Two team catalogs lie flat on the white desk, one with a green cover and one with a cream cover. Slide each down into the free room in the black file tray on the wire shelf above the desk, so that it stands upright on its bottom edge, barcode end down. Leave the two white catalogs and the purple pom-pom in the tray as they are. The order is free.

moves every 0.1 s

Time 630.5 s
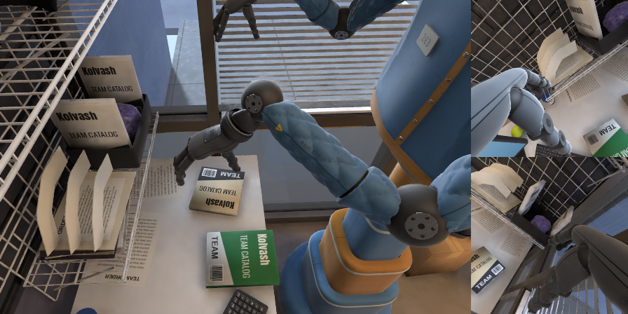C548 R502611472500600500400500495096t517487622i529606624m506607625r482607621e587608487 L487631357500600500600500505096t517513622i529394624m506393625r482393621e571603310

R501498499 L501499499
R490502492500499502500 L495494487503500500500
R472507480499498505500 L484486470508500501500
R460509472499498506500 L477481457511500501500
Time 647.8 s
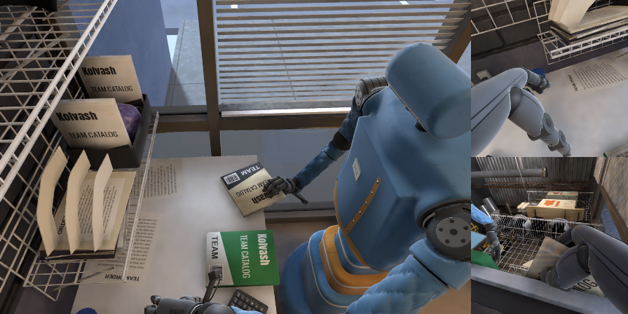C548 R535752422425499434497400506016t516532623i525564624m506565624r486565621e615723474 L463710310492591541600505508096t517513622i529394623m506393625r482393621e564695288

R499475503486500493500r500494498
R498472505485500492500
R497471508484500492500
R496471510483500492500
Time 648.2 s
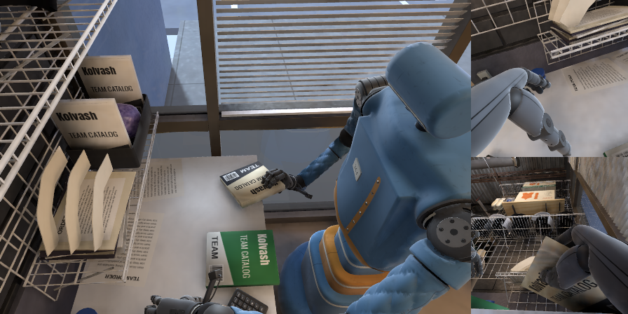C548 R534740424425493435485405528016t516532623i525564624m506564624r486565621e622721477 L463710310492591541600505508096t517513622i529394623m506393625r482393621e564695288

R496472511483500492500
R495473512484501492500
R494474513484501492500
R494476514484500493500
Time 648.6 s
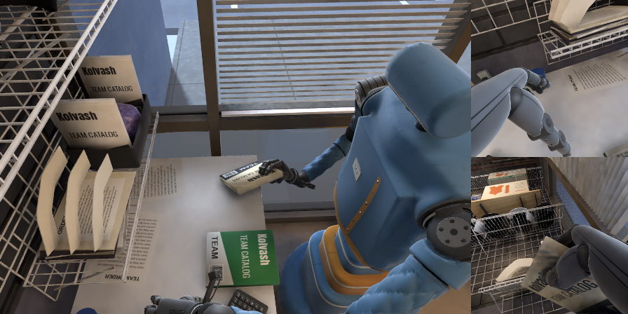C548 R531729430423487438473418550016t516532623i525564624m506564624r486564621e628719479 L463710310492591541600505508096t517513622i529394623m506393625r482393621e564695288

R493477516484500493500
R492477517484500492500
R492476518483500492500
R492475519484500492500
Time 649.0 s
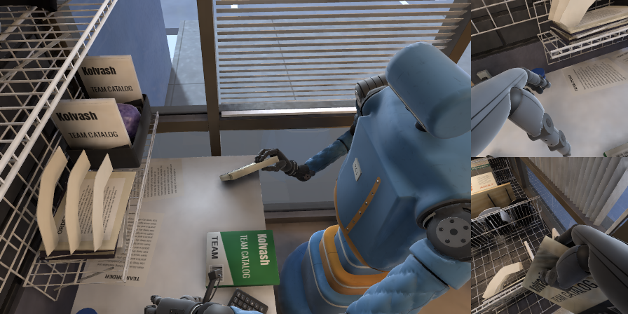C548 R527719438421481441464437569016t517532623i525564624m506564624r486564621e633717481 L463710310492591541600505508096t517513622i529394623m506393625r482393621e564695288

R491472521484501492500
R491471520485501493500
R495480512491500496500
R499491504
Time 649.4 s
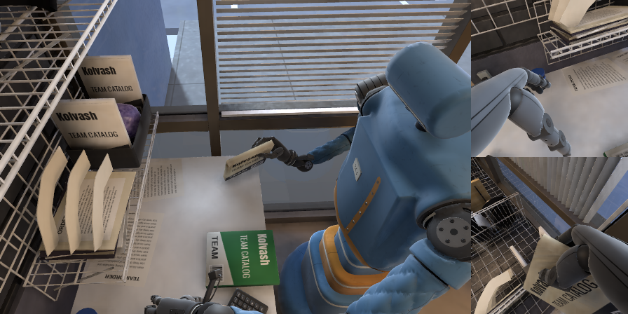C548 R523710445419479445458454578016t518532623i525565625m506564624r486562620e638716481 L463710310492591541600505508096t517513622i529394623m506393625r482393621e564695288

hold
hold
hold
hold
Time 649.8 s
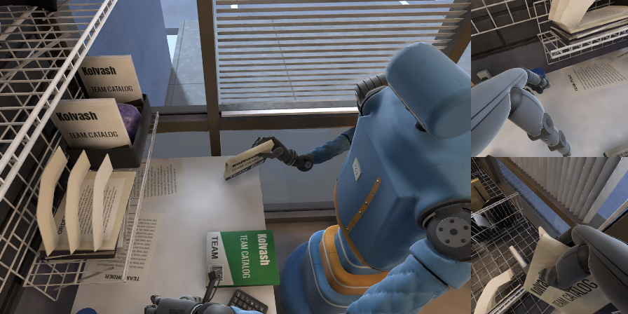C548 R523710445419479445459453578016t518532623i525565625m506564624r486562620e638715481 L463710310492591541600505508096t517513622i529394623m506393625r482393621e564695288

R502498500
Rt503534483i498480492r500498500
R502497500
hold
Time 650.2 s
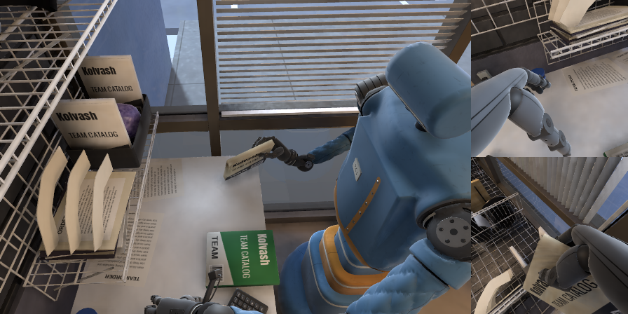C548 R524710445419479445459453578015t518532623i525565625m506564624r486563621e638715481 L463710310492591541600505508096t517513622i529394623m506393625r482393621e564695288

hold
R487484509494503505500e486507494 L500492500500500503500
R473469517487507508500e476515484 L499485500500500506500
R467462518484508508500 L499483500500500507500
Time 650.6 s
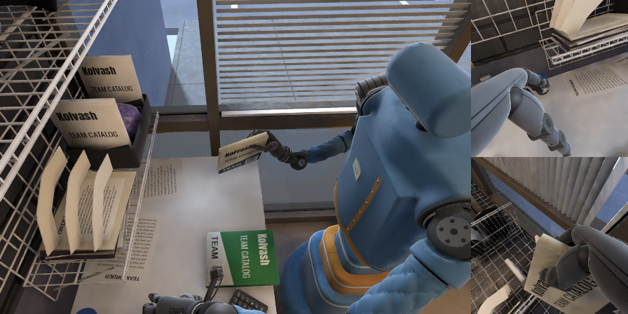C548 R516701450418467454467462586015t518533623i525565625m506564624r486563621e633718478 L462706310487590541599511508096t517513622i529394623m506393625r482393621e564695288

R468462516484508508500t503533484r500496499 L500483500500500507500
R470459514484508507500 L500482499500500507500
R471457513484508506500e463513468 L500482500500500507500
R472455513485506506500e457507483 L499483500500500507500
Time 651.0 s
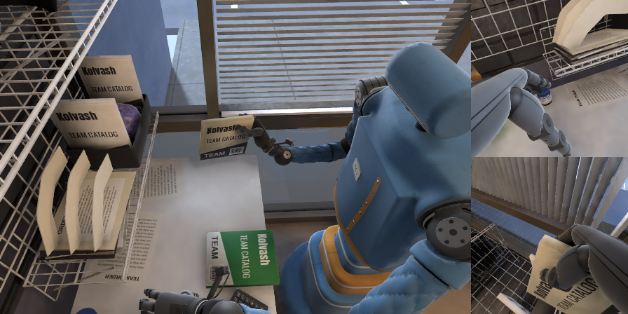C548 R502683457418450474481481596012t517535622i525562624m506565624r486563621e619725464 L461699310477588541597521508096t517513622i529394623m506393625r482393621e565696287

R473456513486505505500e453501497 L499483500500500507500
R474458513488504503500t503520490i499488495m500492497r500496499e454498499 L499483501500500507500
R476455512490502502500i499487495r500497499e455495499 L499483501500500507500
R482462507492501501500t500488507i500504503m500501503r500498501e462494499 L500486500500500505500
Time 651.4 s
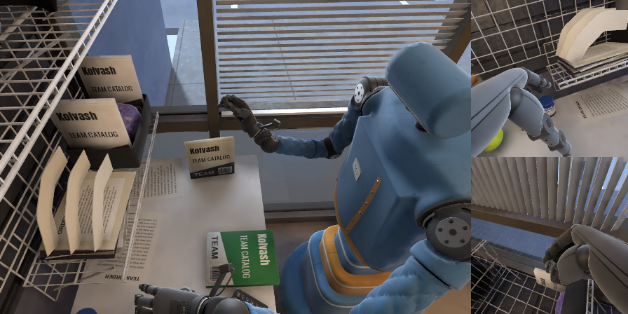C548 R490664462419442487485498599000t516550617i524557622m506556622r486557619e599725463 L460692310468586541595531508096t517513622i529394623m506393625r482393621e566696287

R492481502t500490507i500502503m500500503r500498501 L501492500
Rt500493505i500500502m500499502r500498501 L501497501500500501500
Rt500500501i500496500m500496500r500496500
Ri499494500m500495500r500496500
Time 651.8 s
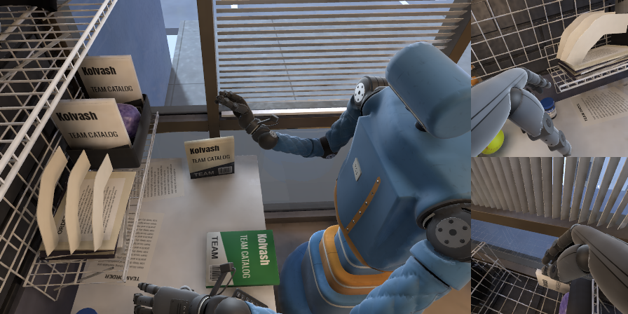C548 R489662462419443488486499599000t517542623i524556625m506554624r487554621e595724463 L460691310467585541594533508096t517513622i529394623m506393625r482393621e566696287

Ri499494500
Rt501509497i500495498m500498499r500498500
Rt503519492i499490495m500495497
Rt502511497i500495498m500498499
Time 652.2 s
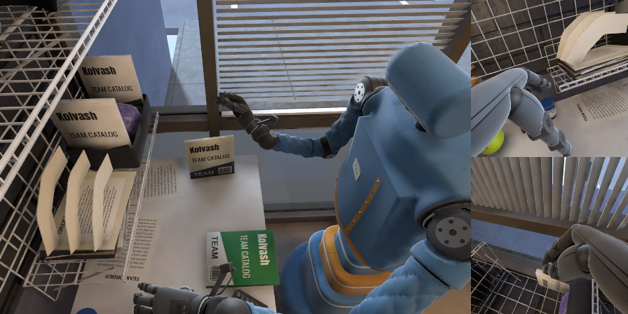C548 R489662462419443488486499599000t516545622i524553624m506552624r487551621e595724463 L460691310467585541594532508096t517513622i529394623m506393625r482393621e566696287

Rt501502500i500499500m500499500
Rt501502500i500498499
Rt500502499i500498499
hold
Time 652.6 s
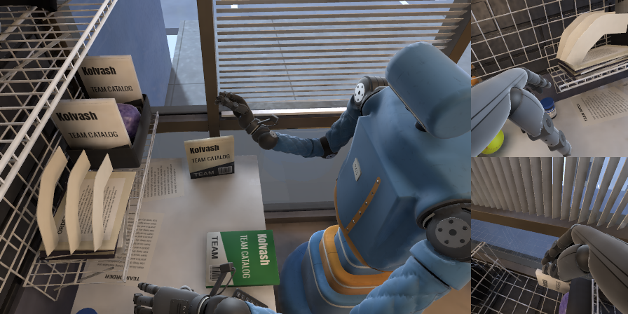C548 R489662462419443488486499599000t516543623i524554625m506552625r487551621e595724463 L460691310467585541594532508096t517513622i529394623m506393625r482393621e566696287

hold
hold
hold
R505512498501499494500t501503499
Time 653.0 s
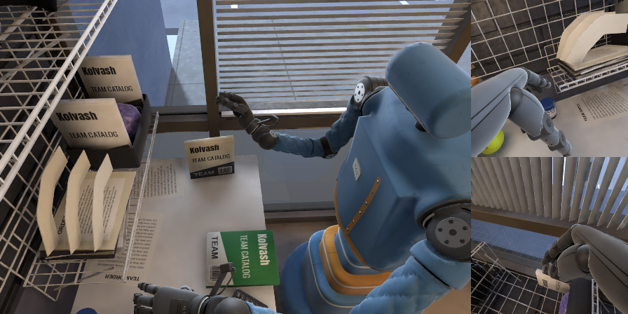C548 R489662462419443488486499599000t516543623i524554625m506552625r487551621e595724463 L460691310467585541594532508096t517513622i529394623m506393625r482393621e566696287

R509525496502499487500t501496501i500504501m500506501r499507501
R511529496502499485500t500480502i502517501m500515501r499516502
R510530496502498485500t501474501i502523500m500525500r498525501
R510531496502498485500t500473499i502522499m500525499r498525499
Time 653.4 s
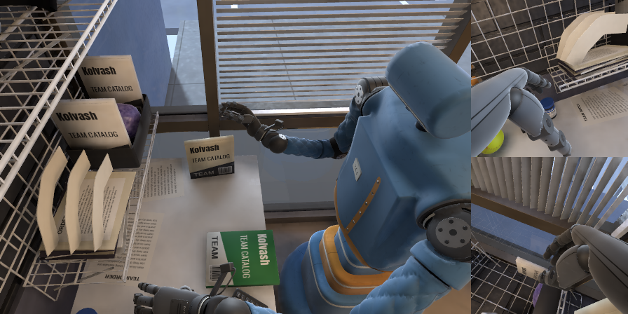C548 R493677460408464484483500599033t517523625i526573625m506572625r485572622e606725464 L460691310467585541594532508096t517513622i529394623m506393625r482393621e566696287

R510530496503498485500i501514499m500515499
R509529496503499485500m500508499
R508527496502499486500
R506516497501499491500m500501500
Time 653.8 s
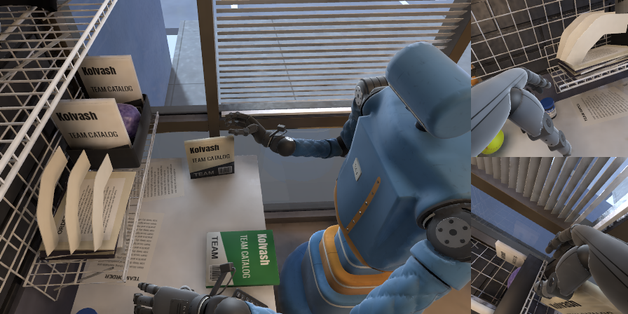C548 R496689459403484481481500598056t517511623i527583625m506584624r484584621e614725466 L460691310467585541594532508096t517513622i529394623m506393625r482393621e566696287

R503505499
hold
hold
R495516498
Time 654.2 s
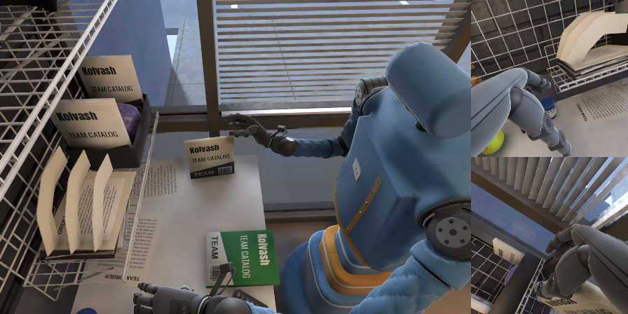C548 R496692458403486481481500598057t517510623i527583625m506583624r484584621e615725467 L460691310467585541594532508096t517513622i529394623m506393625r482393621e566696287

R490533496500501500500e496502492
R486538496
R484535497
R484529497
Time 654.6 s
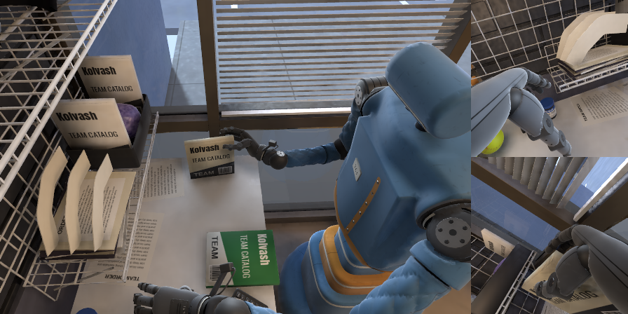C548 R489708456403486482482500598057t517510623i527583625m506583624r484584621e612726463 L460691310467585541594532508096t517513622i529394623m506393625r482393621e566696287

R485521497t500504500i500497500m500497500r500497500
R489513498500500500500t500506500i500495500m500495500r500495500e486499500
R493506499m500495500e488498505
R497502501i500498500m500499500r500496500
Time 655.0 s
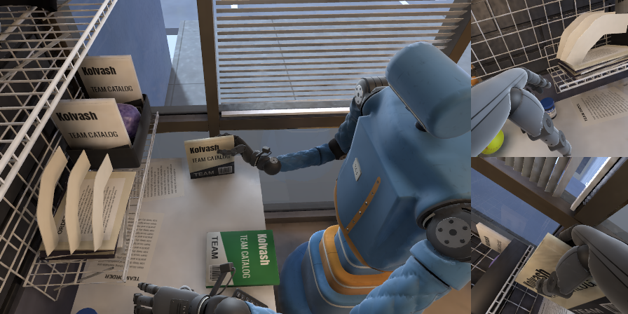C548 R484714455403486482482500598047t517515623i526579625m506579624r485579621e607726463 L460691310467585541594532508096t517513622i529394623m506393625r482393621e566696287

R499500501t501515498i499492499m500496499
Rt500502500i500498500m500499500
Rt501511498i499493499m500495499r501494500
Rt499498501i500499500m500499500r500498500
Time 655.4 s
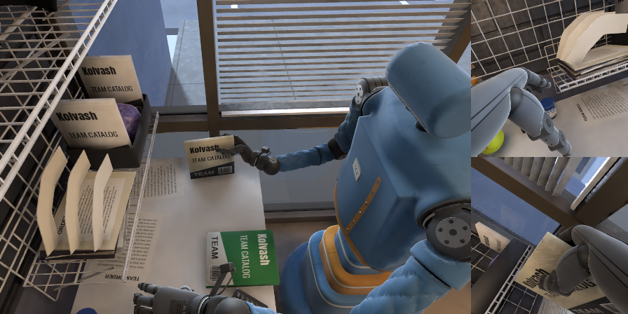C548 R484714455403486482482500598033t517525622i526572624m506575624r485574621e607725463 L460691310467585541594532508096t517513622i529394623m506393625r482393621e566696287

Rt500501501i500496500m500496500r500495500
Rt499500501i500497501m500497501r500495500
Rm500496501
Rt500503500i500496500m500496500r500495500
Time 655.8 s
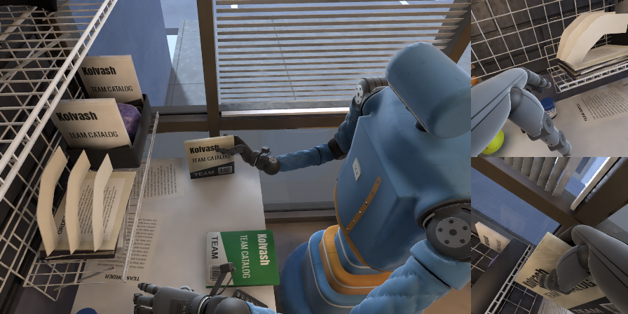C548 R484714455403486482482500598029t517525623i526569625m506572625r485569621e607725463 L460691310467585541594532508096t517513622i529394623m506393625r482393621e566696287

Rt500503500i499494500m500495500r500495500
Rt500503500m500495500r500495500
Rt500503500i499495500m500495500r500495500
Rt500503500i499494500m500495500r500495500
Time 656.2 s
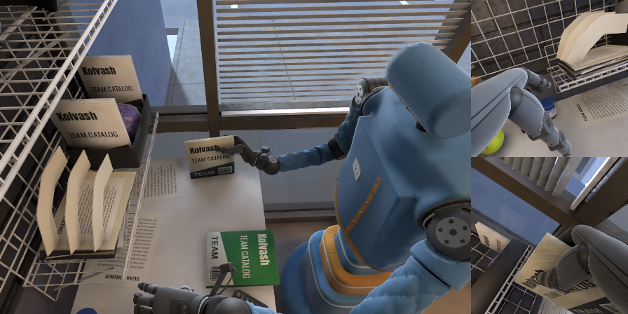C548 R484714455403486482482500598021t517527624i525563625m506565625r486564621e607725463 L460691310467585541594532508096t517513622i529394623m506393625r482393621e566696287

Rt500499500i500499500m500495500r500499500
Rm500495500r500501500
Rm500497500
Rt502517496i499489497m500497498r500497499
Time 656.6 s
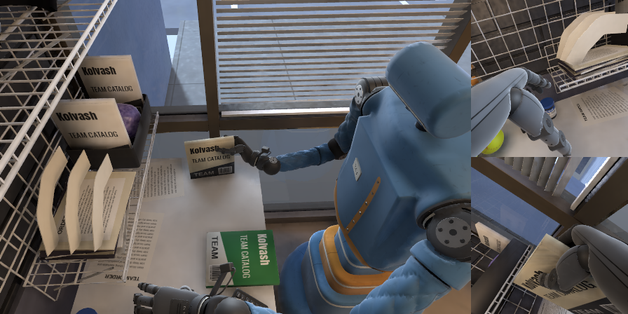C548 R484714455403486482482500598020t517526624i525562625m506562625r486564621e607725463 L460691310467585541594532508096t517513622i529394623m506393625r482393621e566696287

Rt503531489i498481493m500493496r500495498
Rt505539483i498477491m500490495r500494498
R501498500
R502496500i498477490m500489495
R501493500
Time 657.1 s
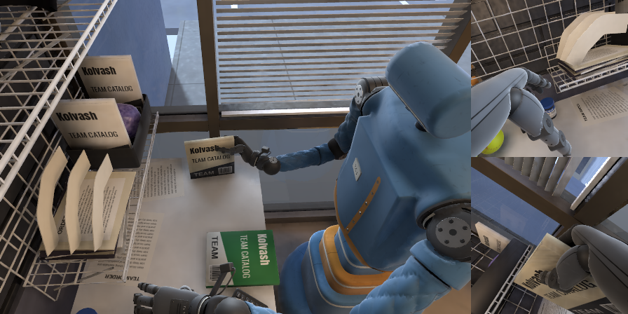C548 R484714455403486482482500598016t516529623i525561625m506562624r486562621e607726463 L460691310467585541594532508096t517513622i529394623m506393625r482393621e566696287

R501487500500500501500
R501481500
R500474500499500503500
R498468500499500504500
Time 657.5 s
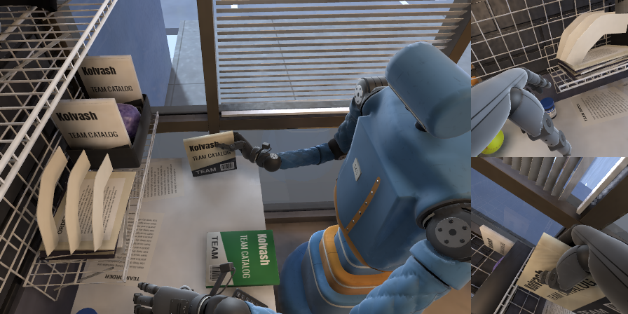C548 R484707455403485482482500598016t516529623i525561625m506562624r486562620e606726463 L460691310467585541594532508096t517513622i529394623m506393625r482393621e566696287

R496465499499500505500
R496466499499500505500
R498478500
hold
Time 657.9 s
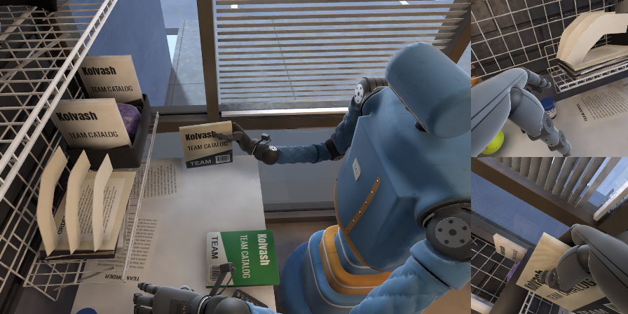C548 R482694455404480482482500598016t516529623i525561625m506562624r486562620e602725462 L460691310467585541594532508096t517513622i529394623m506393625r482393621e566696287

R501498500500500501500
R501498500
R501495500
R498479501498501501500
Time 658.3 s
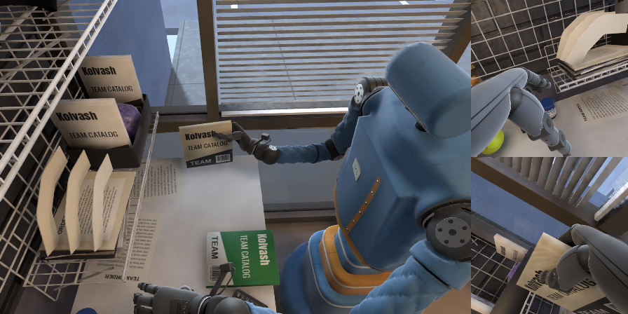C548 R482694455404480482482500598016t516529623i525561625m506562624r486562620e602725462 L460691310467585541594532508096t517513622i529394623m506393625r482393621e566696287

R495463502497502501500e478496503
R494456502496502501500e472493508
R494456502496501501500e470492507
R493455502496501501500e469491501
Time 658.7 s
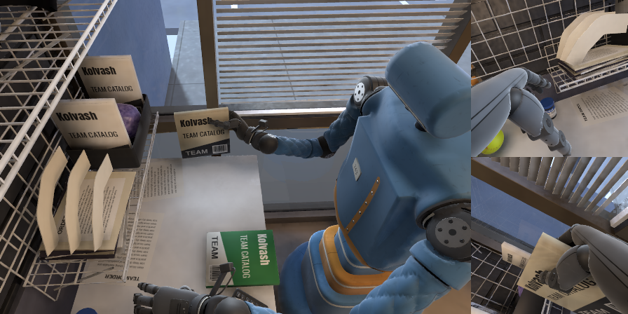C548 R479677456403478486484506599016t516529623i525561625m506562624r486562620e591723464 L460691310467585541594532508096t517513622i529394623m506393625r482393621e566696287

R493455502497501501500
R492456502497501501500
R491457502496501500500
R490458502496501500500
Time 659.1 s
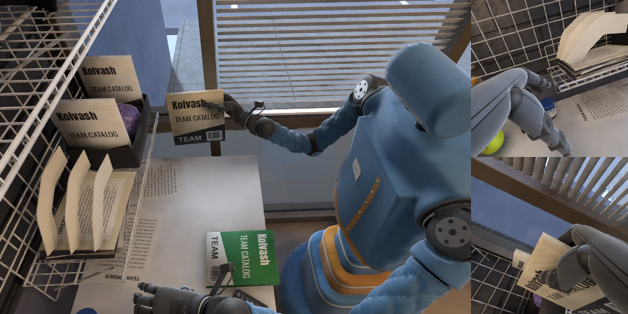C548 R475659457403478489486511598016t516529623i525561625m506562624r486562620e577718461 L460691310467585541594532508096t517513622i529394623m506393625r482393621e566696287

R489459501497500501500e463479500
R486460501497500501500e463475507
R484461501497501501500e464473501
R480464499497500501500
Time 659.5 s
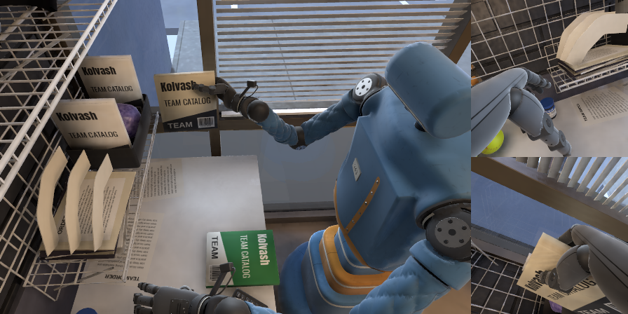C548 R468642457403477491487515598016t516529623i525561625m506562624r486562620e562708461 L460691310467585541594532508096t517513622i529394623m506393625r482393621e566696286

R477466498498500501500
R473469497498500501500e470469498
R468472496498500502500e471466502
R462476496e474466495
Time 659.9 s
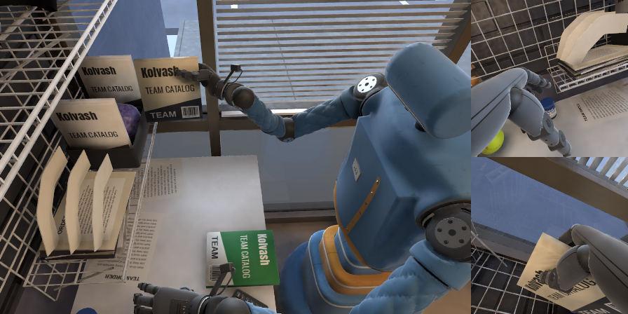C548 R457630456403477491487518597016t516529623i525561625m506562624r486562620e549695460 L460691310467585541594532508096t517513622i529394623m506393625r482393621e566697286

R456480493499500503500e476467487
R454486491
R454492491500500503500t507536484m500490496r500496499
R456496492499500504500
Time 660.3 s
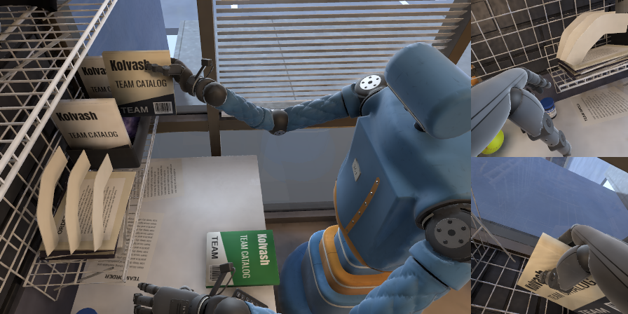C548 R434623452404473492487518597016t516529623i525561625m506562624r486562621e539680453 L460691310467585541594532508096t517513622i529394623m506393625r482393621e566697286

R460499492499500504500
R477500494
R494499497
R502499500
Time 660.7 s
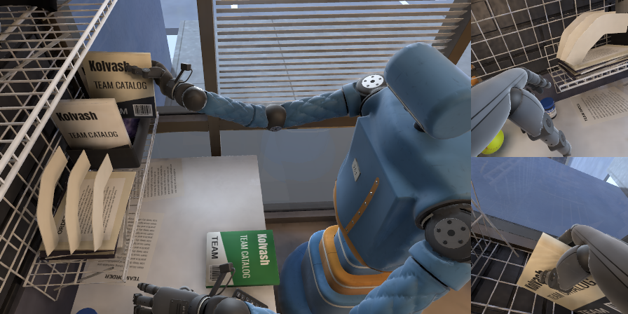C548 R423623450405470492486519597016t516529623i525561625m506562624r486562621e535671448 L460691310467585541594532508096t517513622i529394623m506393625r482393621e566697286

hold
hold
hold
hold
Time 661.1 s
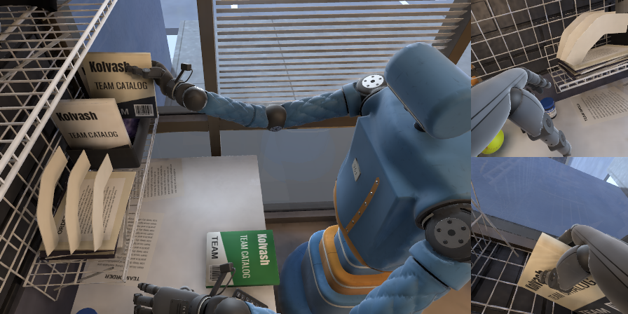C548 R423623450405470492486519597016t516529623i525561625m506562624r486562621e535671448 L460691310467585541594532508096t517513622i529394623m506393625r482393621e566697286

hold
R502497501
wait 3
L502497500
Re498498501 Le497501501
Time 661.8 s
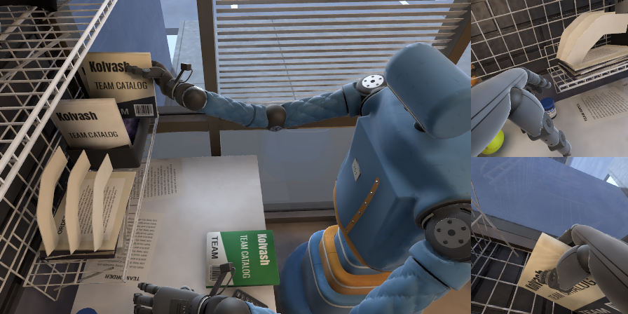C548 R423623450405470492486519597016t516529623i525561625m506562624r486562621e535671448 L460691310467585541594532508096t517513622i529394623m506393625r482393621e566697286

Re497500501 Le495503500
R502497501e496502499 Le494505500
Re496503498 Le494505499
Re495504498 Le493506499
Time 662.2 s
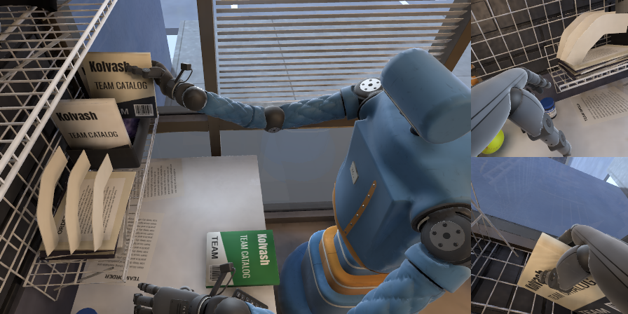C548 R423623450405470492486519597016t516529623i525561625m506562624r486562621e534673449 L460691310467585541594532508096t517513622i529394623m506393625r482393621e565699286

R503496500e494505498 Le492507499
Re494506498 Le491508499
Re493506498 L501497500e490509499
Re492507499 Le489510498
